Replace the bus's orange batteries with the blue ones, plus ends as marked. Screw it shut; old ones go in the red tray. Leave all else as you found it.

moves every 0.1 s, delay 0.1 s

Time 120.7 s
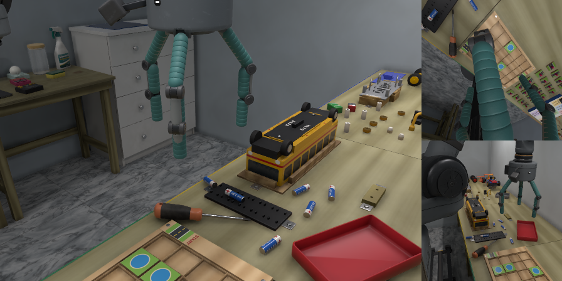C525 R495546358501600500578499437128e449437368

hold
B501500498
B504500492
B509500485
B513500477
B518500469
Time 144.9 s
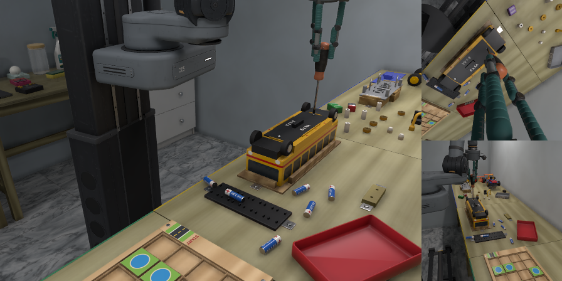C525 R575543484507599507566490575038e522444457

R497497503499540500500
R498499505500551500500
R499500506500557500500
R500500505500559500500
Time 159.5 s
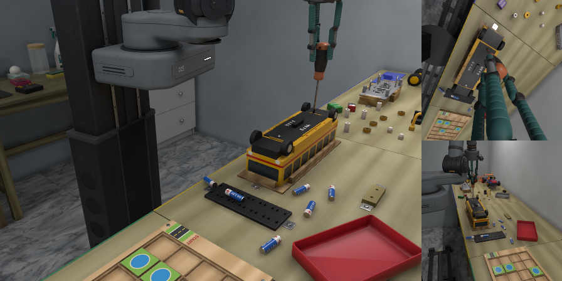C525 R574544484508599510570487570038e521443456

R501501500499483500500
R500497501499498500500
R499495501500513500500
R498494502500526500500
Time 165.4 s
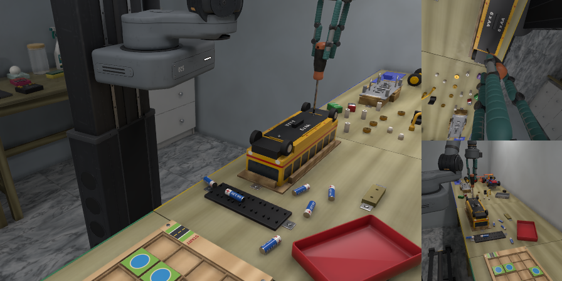C525 R578544488491599492414488451038e535447474

R496505501500440501500
R495505500500440501500
R495505499500441501500
R496505498500441501500
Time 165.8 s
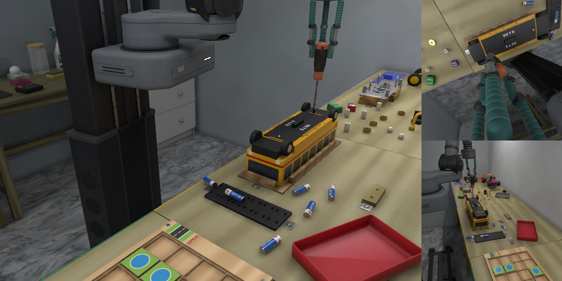C525 R576544489502599488493488401038e528444473

R496505497500441501500
R497505496500441501500
R498505496500441501500
R499505495500441501500
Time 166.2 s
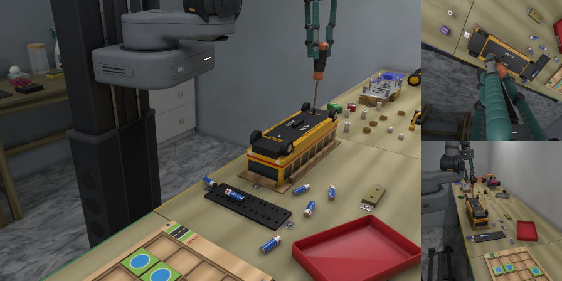C525 R574544488510599492563488423038e523443468

R499505495500440501500
R500505494500440500500
R501505495500441500500
R502505495500441500500
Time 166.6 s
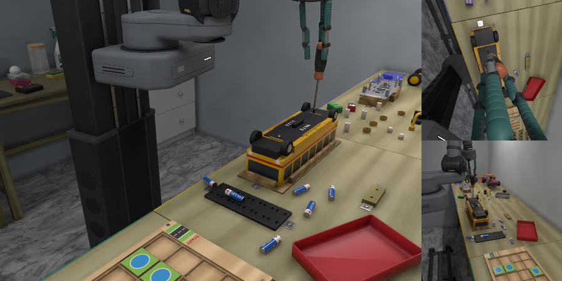C525 R573544486513599502599487499038e519442461

R503505496499443500500
R503505497499453500500
R503504498500466500500
R501501499500483500500
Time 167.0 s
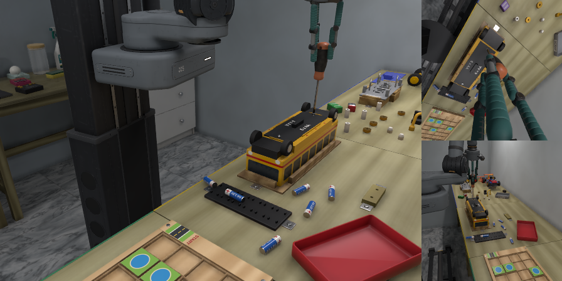C525 R574544484508599510570487570038e521443456

R500497500499499500500
R499495502499513500500
R498494502499525500500
R497497503500540500500
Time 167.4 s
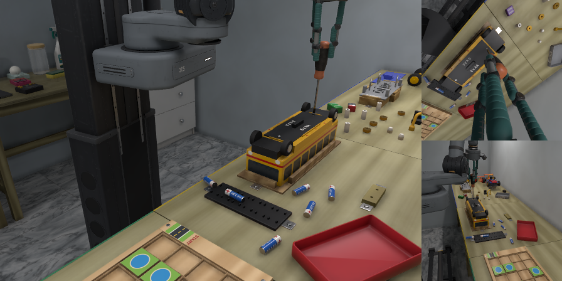C525 R574543484507599510566488574038e521443456

R498499504500552500500
R499500505500557500500
R500500506499558500500
R500500506499558500500
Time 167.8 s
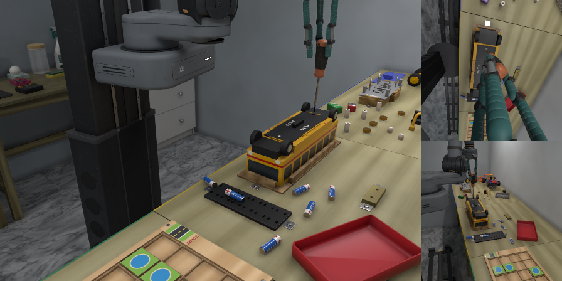C525 R573542485512599503598488515038e518442460

R501499505500558499500
R503500504500559499500
R504500504500559500500
R505500504500558500500
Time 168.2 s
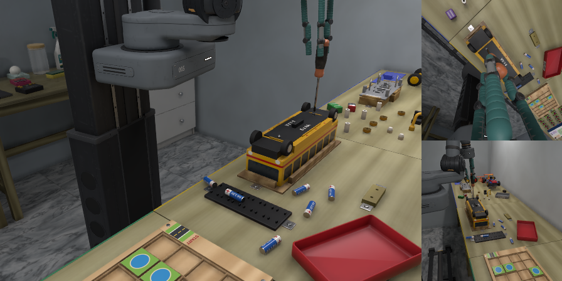C525 R574542488510599493575488435038e521442467

R505500503499557499500e516507511
R505500501499558499500
R505500499500559499500
R505500499500558499500
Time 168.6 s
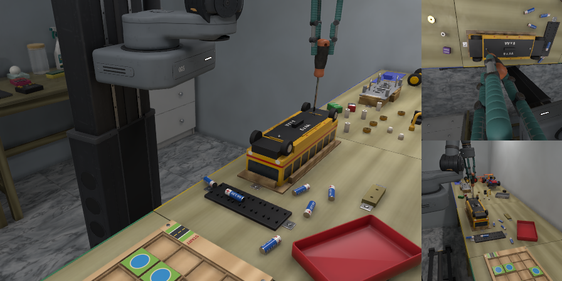C525 R576542489501599487499487401038e529445473

R505500498500558499500
R504500497499558499500
R503500495499557500500
R503500495500557500500
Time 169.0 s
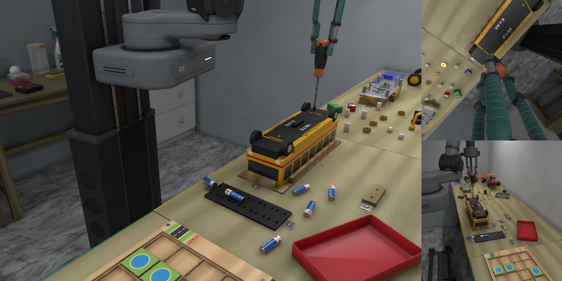C525 R578542488490599492417487445038e535447473

R502500495500558499500
R500500494499558499500
R498500494499556500500
R498499496499546500500
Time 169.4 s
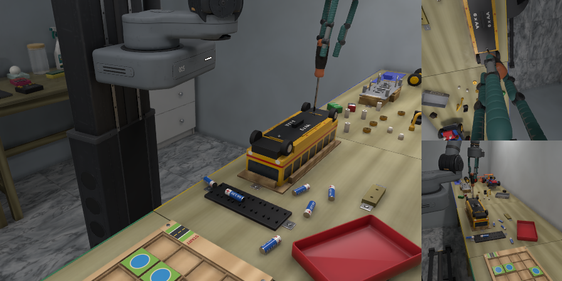C525 R579542486488599501402488517038e536447470

R499499497500533500500
R499500499500518500500
hold
hold
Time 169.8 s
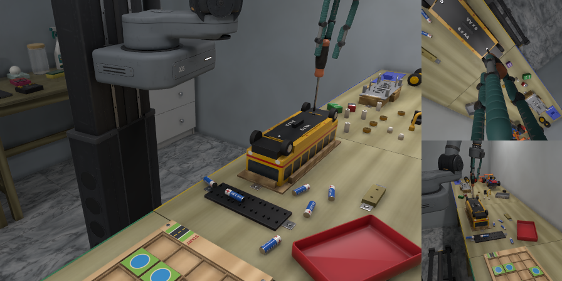C525 R578542484490599507423488563038e533445468

hold
hold
hold
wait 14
R500502500
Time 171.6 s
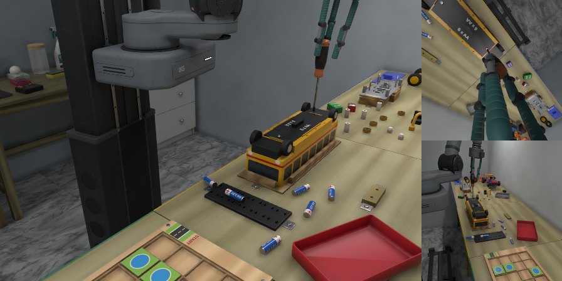C525 R578542484490599507423488563038e533445468

R500504500
R500506500
R500507500500498500500
R500505501500488500500
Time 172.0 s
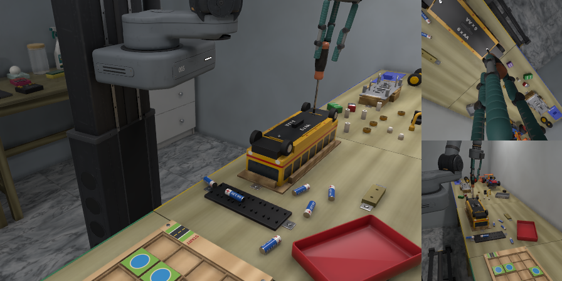C525 R578544484490599507423488562038e534446468

R501504502500475500500
R502504504500460500500
R502505505500447500500
R500504505500442500500
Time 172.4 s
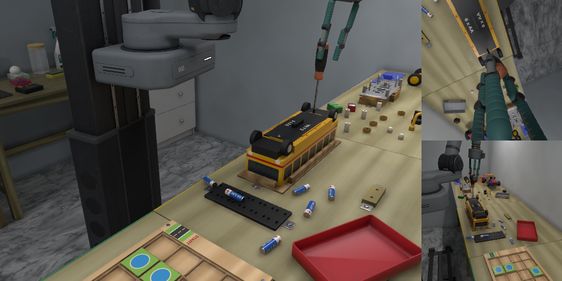C525 R579544485488599502404488524038e536447470

R499504505500441500500
R498505504500441500500
R497505503501440501500
R496505502501440501500
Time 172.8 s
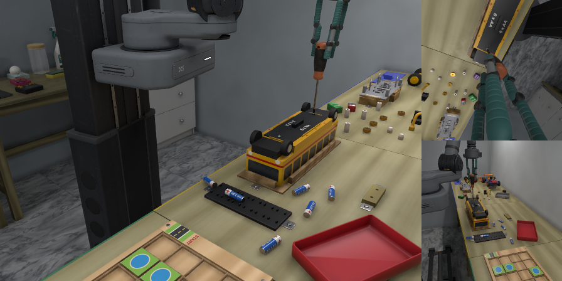C525 R578544488491599491420488442038e536447474

R496505502500441501500
R495505501500441501500
R495505499500440501500
R496505498500441501500
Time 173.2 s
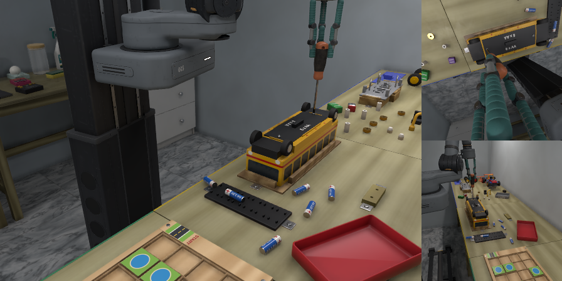C525 R576544489501599487493487401038e530445474

R496505497500441501500
R497505496500441501500
R497505495500441501500
R498505494500441501500
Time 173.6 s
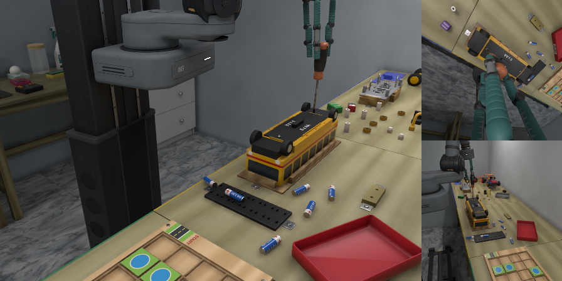C525 R573544488511599494578487439038e522442467

R499505494500441501500
R501505495500441501500
R501505495499441501500
R502505495499440500500
